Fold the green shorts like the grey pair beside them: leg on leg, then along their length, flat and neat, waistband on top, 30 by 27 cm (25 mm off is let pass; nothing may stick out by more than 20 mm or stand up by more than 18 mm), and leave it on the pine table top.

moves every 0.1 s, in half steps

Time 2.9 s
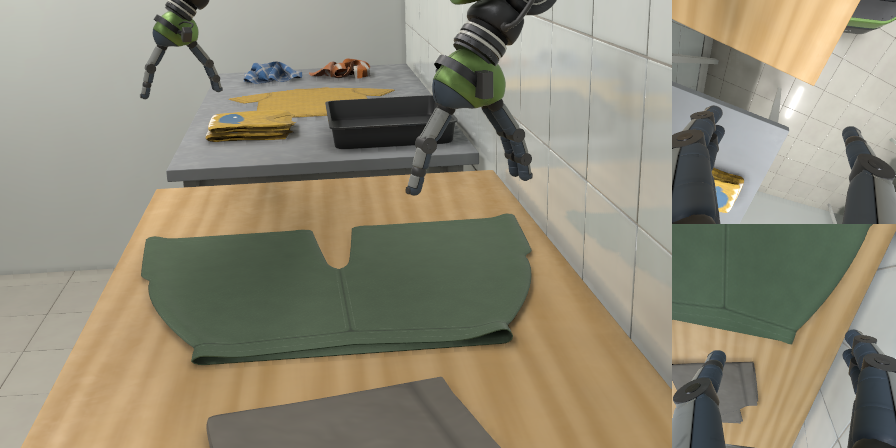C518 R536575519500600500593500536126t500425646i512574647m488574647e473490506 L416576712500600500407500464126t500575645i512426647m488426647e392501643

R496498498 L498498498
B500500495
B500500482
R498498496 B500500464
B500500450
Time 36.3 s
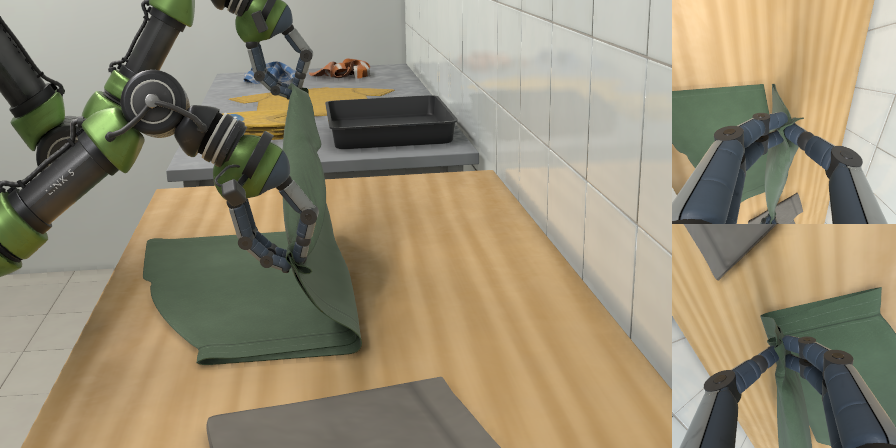C518 R480594505533594502406532511001t500488645i512506646m488506646e372588483 L478561613533594502594467494000t500508643i512495645m488494646e389580598

R506498500 L506498500 B496500500
R511498500 L511496500 B494500500
R515498501 L515496501 B492500500
R522498501 L520498502 B490499500
R525498500 L523498500 B489499500
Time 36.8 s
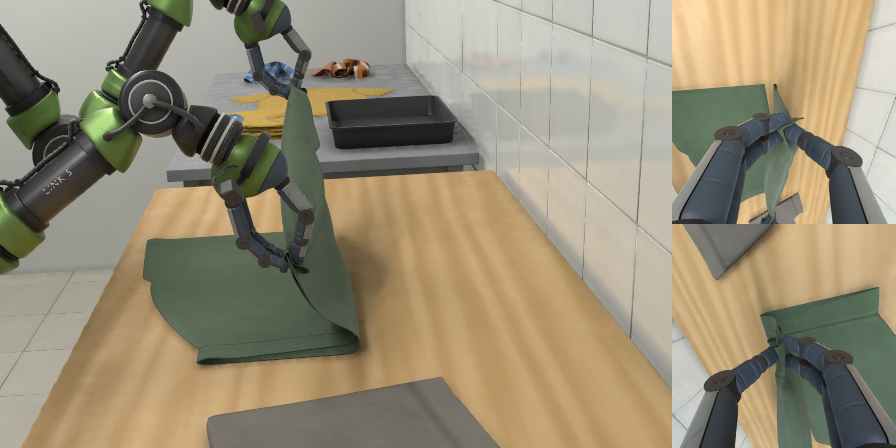C518 R479594505533594502406532511001t500488645i512506646m488506646e371587483 L477562613533594502594467494000t500508643i512495645m488494646e387580598

R530498500 L530496500 B488500500
R534498501 L534496501 B487500500
R537498502 L535498503 B486499500
R537498502 L537498502 B485499500
R539498501 L539496501 B484500500
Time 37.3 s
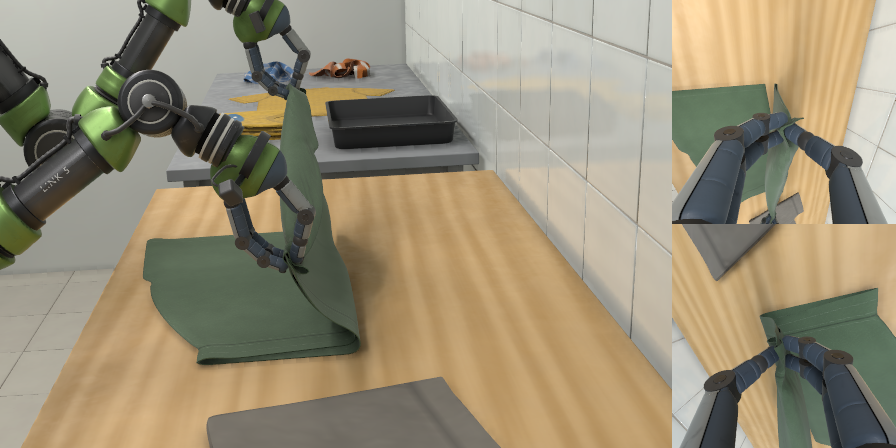C518 R479594505533595502406532511001t500488645i512506646m488506646e370585484 L477561613533594502594467494000t500508643i512495645m488494646e384577598

R539498501 L539498501 B484500500
R539498503 L539498503 B484499500
R541498502 L539498503 B485499500
R540498501 L539498501 B485499500
R539500501 L539496501 B486500500
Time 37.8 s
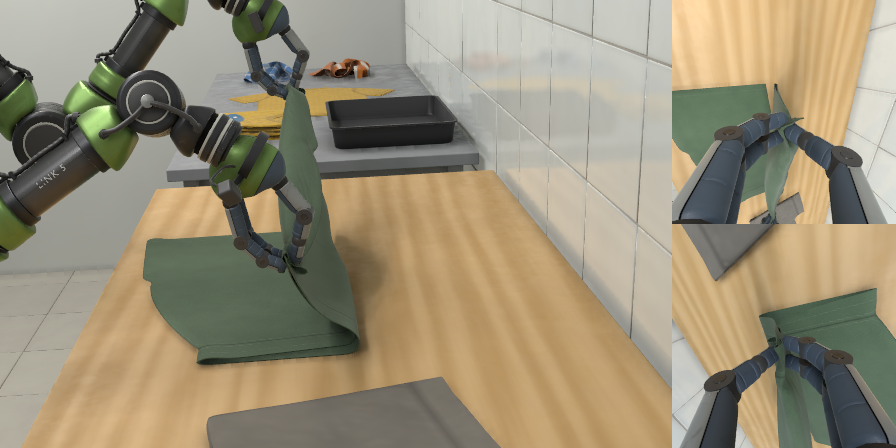C518 R479594505532595502406532511001t500488645i512506646m488506646e368583485 L476561613533595502594468494000t500508643i512495645m488494646e381574598

R534498501 L535498503 B487500500
R530498502 L530496502 B488500500
R528498501 L529498503 B490499500
R523498500 L523498500 B491499500
R521498499 L521498499 B493500500
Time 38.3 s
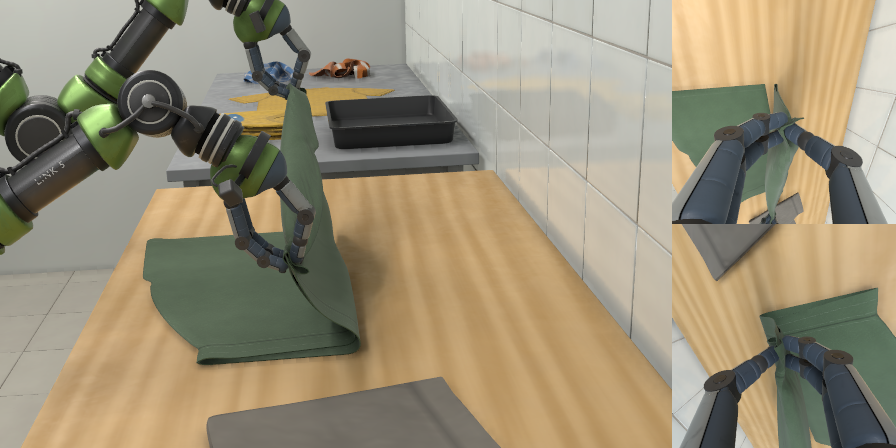C518 R479594505533595502406532511001t500488645i512506646m488506646e367580485 L477561613533594502594467494000t500508643i512495645m488494646e379571598

R515498499 L515498499 B495500500
R509498501 L509498501 B497500500
L504498501
hold
hold
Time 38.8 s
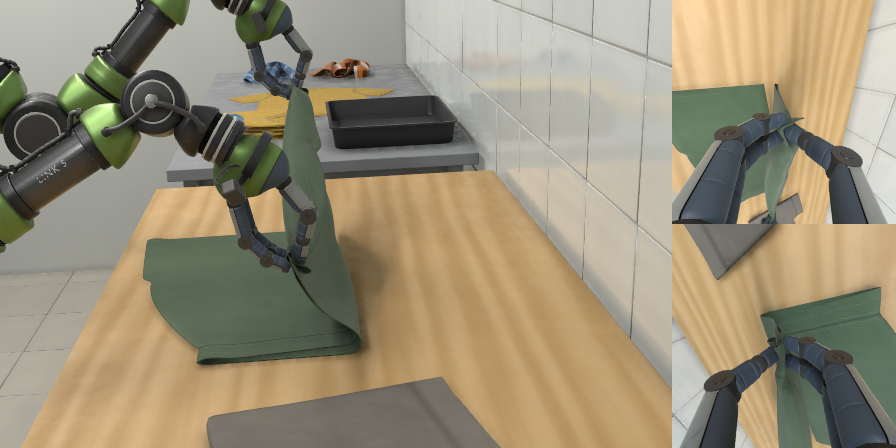C518 R480594505533594502406532511001t500488645i512506646m488506646e367580485 L478562613533594502594467494000t500508643i512495645m488494646e378570598

hold
hold
hold
L497498499
hold
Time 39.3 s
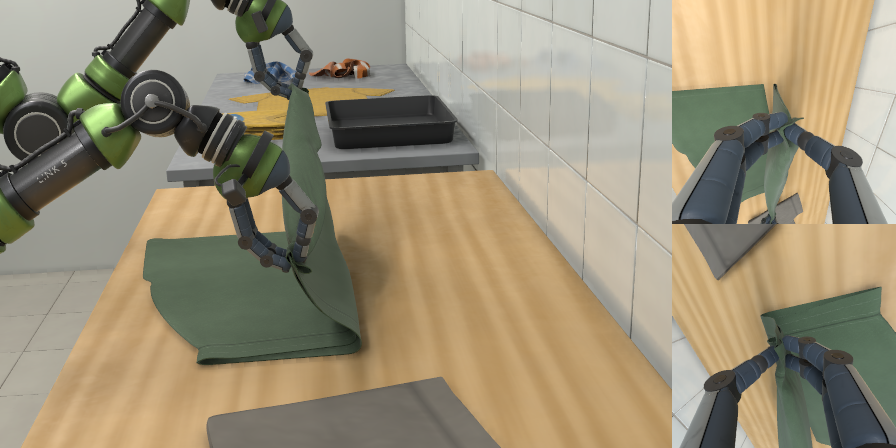C518 R480594505533594502406532511001t500488645i512506646m488506646e367580485 L478561613533594502594467494000t500508643i512495645m488494646e378570598

hold
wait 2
R496500499499500498500 L489504500499500498500
R491504499501500496500 L480510498501500496500
R489506498500500494500 L471518497500498494500
R487508498500498494500 L467522497500498494500
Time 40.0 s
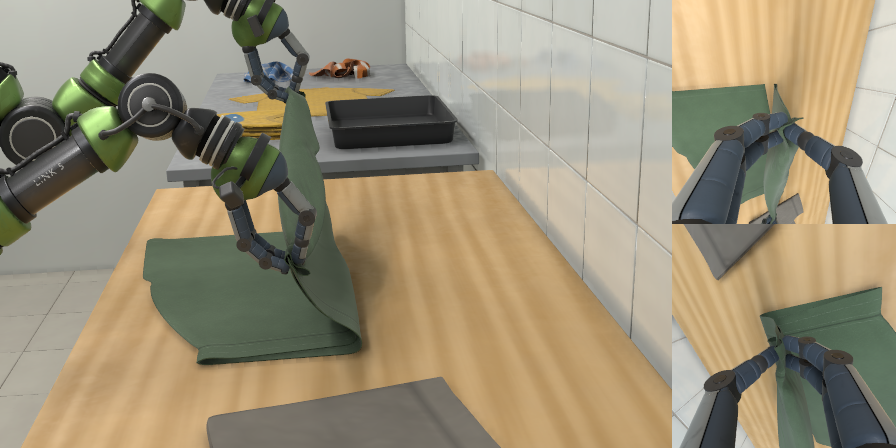C518 R479595505534594502406534511001t500488645i512506646m488506646e366580485 L476563613534594502594466494000t500508643i512495645m488494646e375572598

R485508499499498492500 L463524498499498492500
R484510497501498491500 L461528497501498491500
R482512498500498489500 L456532496501498491500
R482514498500498489500 L454536497501498491500
R482514498500498489500 L450538496500498489500
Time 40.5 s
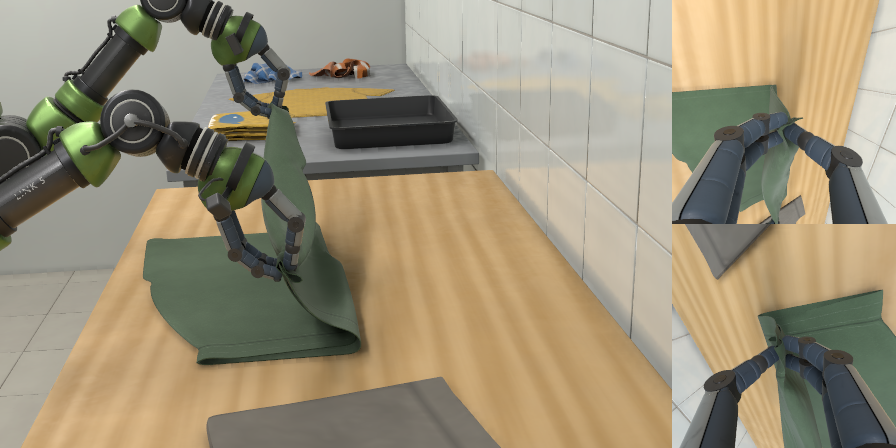C518 R477597505540592503409539509001t500488645i512506646m488506646e360583484 L468569612540592503592460496000t500508643i512495645m488494646e364579595

R482516498500498489500 L448542497500498489500
R482516496500500489500 L446546496500498489500
R480516498500498487500 L446548496500498489500
R480518497500498487500 L445550494500498487500
R480520497500498487500 L445552494500498487500
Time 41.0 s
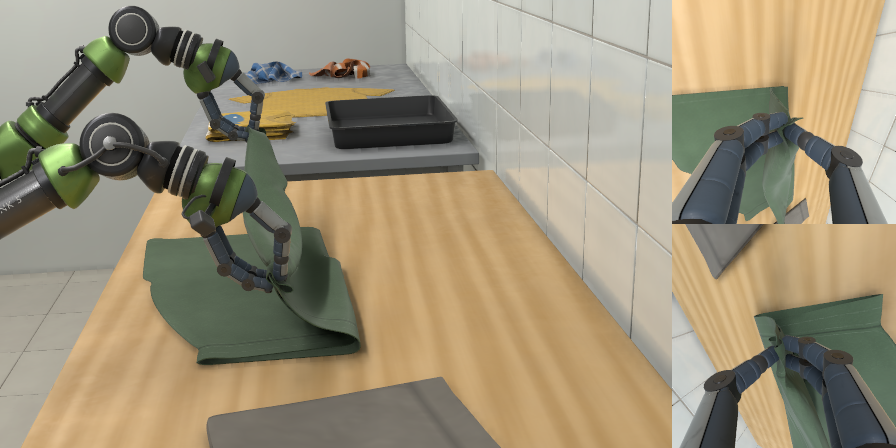C518 R473600505547588504412546508001t500488645i512506646m488506646e352586482 L458579612547588503588453497000t500508643i512495645m488494646e347586592

R482520496500498487500 L445554494500498487500
R482520498500498487500 L446554496500498489500
R482520498500498489500 L447554495499498490500
R483520500500498489500 L450554496500498489500
R484522497500498489500 L452556496499498490500
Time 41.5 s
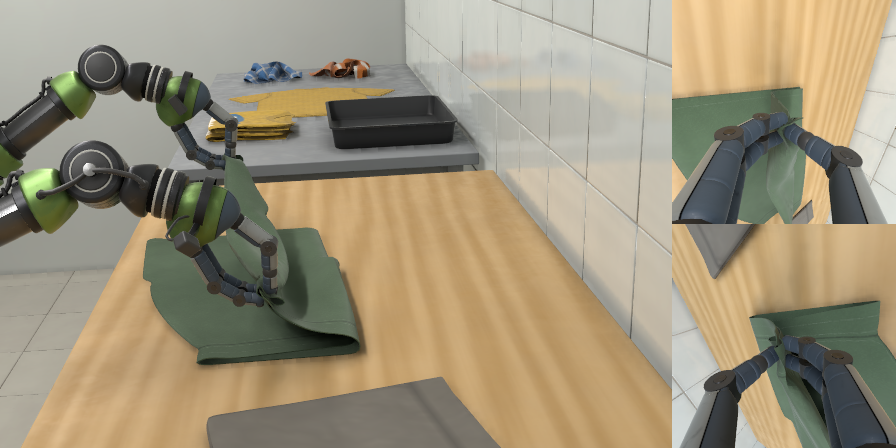C518 R470605504554584504416553507001t500488645i512506646m488506646e344588480 L448590611553584504585447498000t500508643i512495645m488494646e328589587

R485522499500498489500 L454554497500498489500
R484522497499498490500 L456552496499498490500
R487520498499500490500 L459550498500498489500
R487520498499500492500 L461550497499498492500
R487520498499500492500 L465548497499498492500
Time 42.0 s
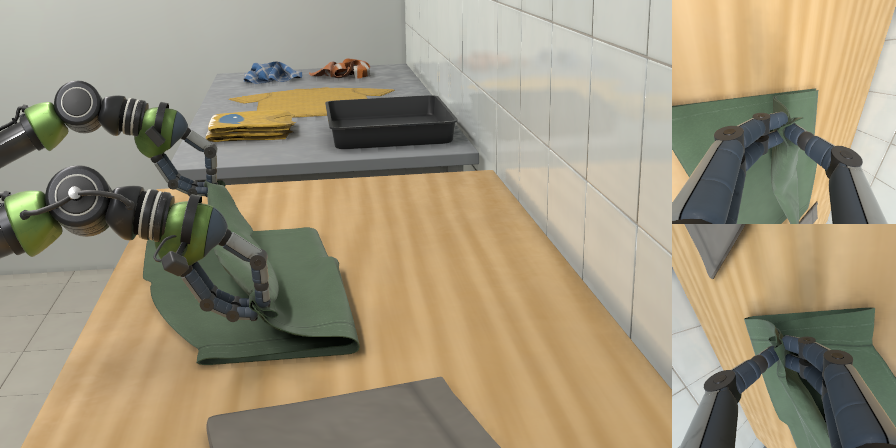C518 R468609504559580504419559506001t500488645i512506646m488505646e339589478 L440601610559581504581441499000t500508643i512495645m488494646e313589582

R487520498500498494500 L467546497500498494500
R489518498500498494500 L470542498500500494500
R490516497500498494500 L471538497500500494500
R490516497500500494500 L474536499500500494500
R490514497500500494500 L478532499500498494500
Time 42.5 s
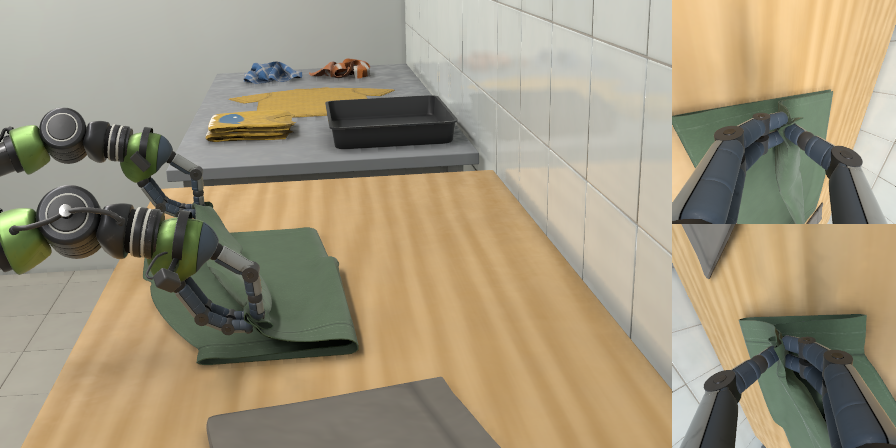C518 R466613504563578505422562505001t500488645i512506646m488505646e335589477 L434609610563578504578437500000t500508643i512495645m488494646e305587579

R491510499 L480526498
R494506500 L487518498
hold
hold
hold
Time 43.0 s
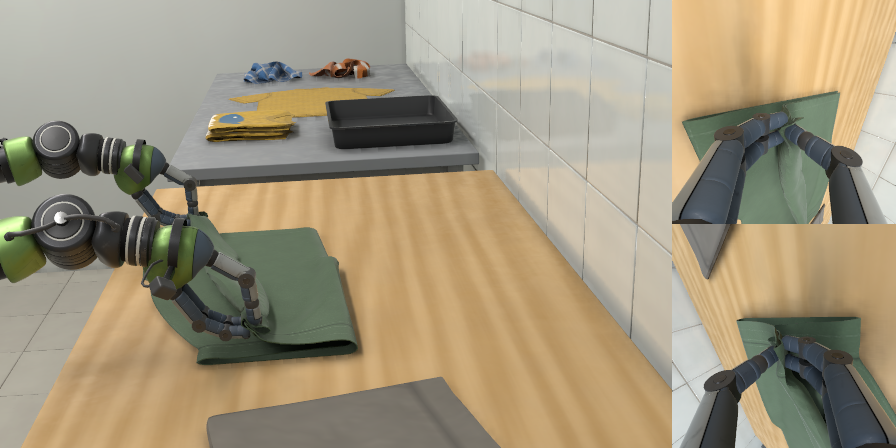C518 R465615504564577505423564505001t500488645i512506646m488505646e333589477 L432613610564577505577436500000t500508643i512495645m488494646e302587577

hold
R495500498 L494500500
R492502496 L492504501
R489502498 L488506502
R486504496499500498500 L485510501499500503500
R484506497 L485512501
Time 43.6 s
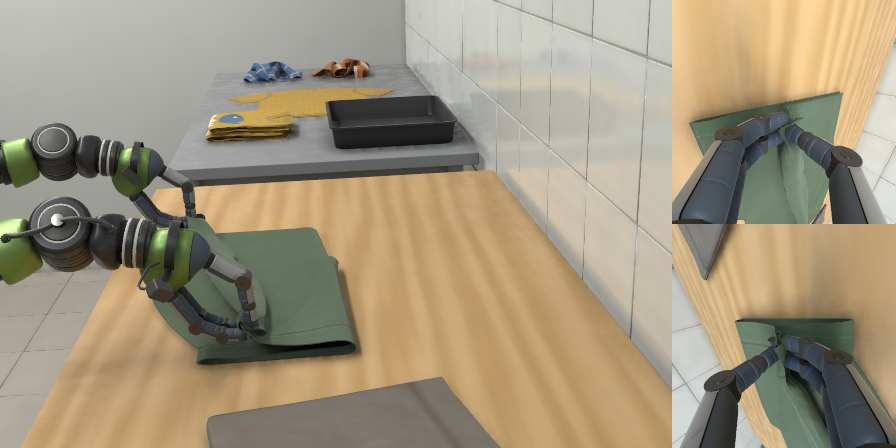C518 R464615504564577505423564505001t500488645i512506646m488505646e332589476 L430614610564577505577436500000t500508643i512495645m488494646e300586577

R484506497 L485512501
R485508499 L485512501
R485508499499498498500 L485514501
R487508498501500496500 L488514502
R489508498 L490512501
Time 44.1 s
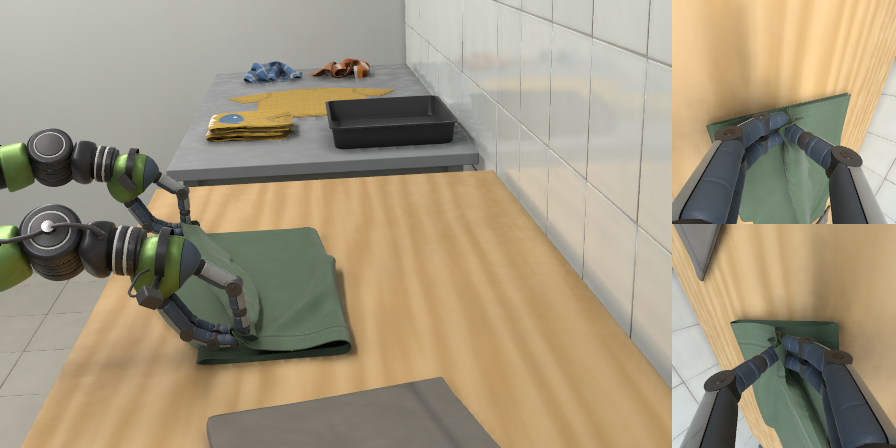C518 R461617503565576505424565505001t500488645i512506646m488505646e329589476 L428617610563577504578437501000t500508643i512495645m488494646e299586576

hold
hold
hold
hold
R497498499500500506500m500481490 L497498499500502506500m500519490
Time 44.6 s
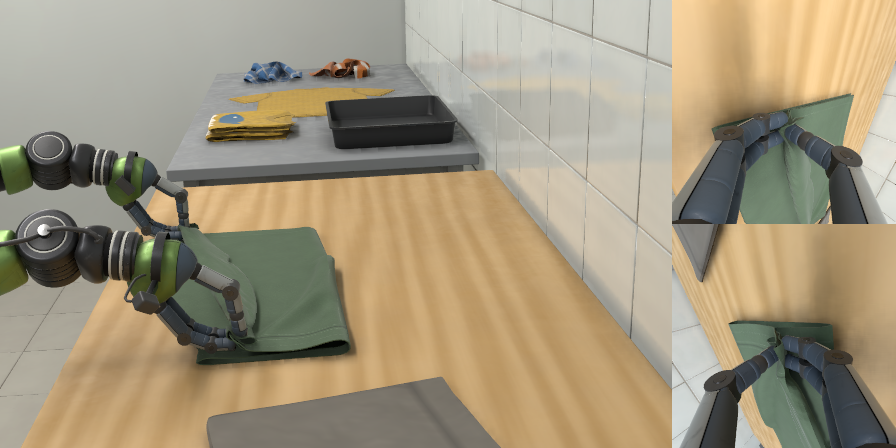C518 R460618503566575505425565505001t500488645i512506646m488505646e328589475 L427618610563578504578437501000t500508643i512495645m488494646e298586575

R497496499498500513500t500516491i500490494m500491494 L497498499500502513500t500490495i500507496m500509494
R500496500499500522500t500496498i500510499m500511499 L499496498498502520500t500509501i500488500m500490499
R501496502499500526500t500482500i500520500m500521500 L499496498499502526500t500523502i500475501m500477500
R501496502498502530500t500478501i500524500m500525501 L500496500498502530500t500526503i500475501m500476500
R500496500497502535500t500481502i500521501m500521501 L500496500499500532500i500480501m500480501
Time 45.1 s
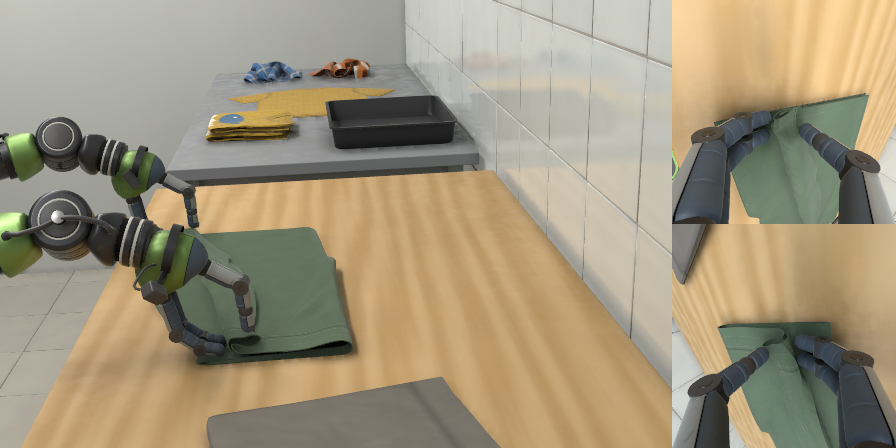C518 R460618503553585503415553505036t500471645i512524646m488525646e333589477 L427618610550586503586450499037t500529645i512475646m488475646e303587577

R500494500498502537500t500492501i500512501m500510501 L500498500497500535500t500508501i500490501m500490500
R499496503499500539500i500508501m500505501 L500498500498500537500i500493501m500492501
R499496503497500539500t500501500i500506500 L500498500498502537500i500494501m500493501
R499496503498500541500i500505500m500502500 L500498500499502539500t500499500i500494501
R501496502497502539500i500504500m500501500 L500498500498502537500
